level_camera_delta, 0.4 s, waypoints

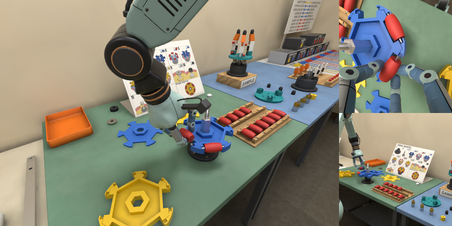R 28 276 341, 36 90 22, -74 43 -52, 21, tips 0 -30 148, 10 6 147, -11 6 148. Base. Camera 376, -1 51 86, 100 2 0

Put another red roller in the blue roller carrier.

R502503501503497503485t500506498i498497499m501496499 B500500500
